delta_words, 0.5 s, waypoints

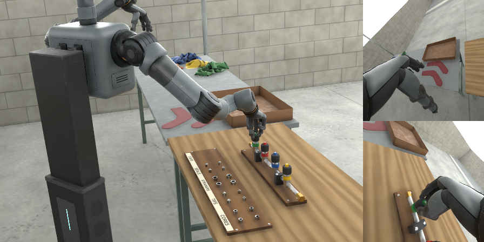R 266 736 1829, 0 100 0, 60 0 80, 22, tips 16 28 123, 25 66 125, 6 67 124, -13 40 59. L -216 310 2185, 0 100 0, -61 0 -79, 96, tips 17 13 122, 29 -106 123, 6 -107 125, -18 -107 121. Base. Camera 841, -2 34 94, 100 7 0

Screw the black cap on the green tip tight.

R right 3 away 1 cw 62 tipright 1 close 15t505520494i499489497m500493497r500501498 L left 1 away 1 tipaway 0 B500500500
